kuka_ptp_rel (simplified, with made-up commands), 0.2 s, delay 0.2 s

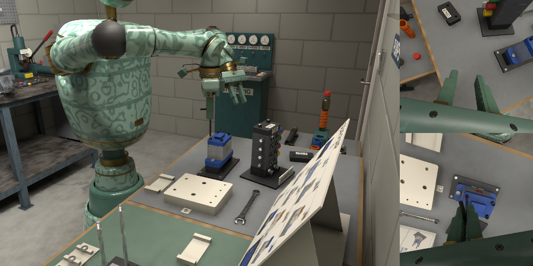R joints 112 25 -105 88 134 -98 61, 514 -113 200, 1 1 -100, -49 87 0, 5. L joints 106 55 -106 119 -127 59 24, 516 173 176, 48 -32 -82, -54 -84 0, 30. Torso joints 350. Base. Camera 908 -1000 506, -41 84 -35, 90 43 0

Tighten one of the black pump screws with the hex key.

R: PTP_REL {A1 -3.38, A2 0.09, A3 4.89, A4 -0.16, A5 -1.31, A6 -4.69, A7 -21.38}
R: GRIP(0.0)
L: PTP_REL {A1 -0.01, A2 0.08, A3 0.00, A4 0.02, A5 0.03, A6 -0.05, A7 -0.05}
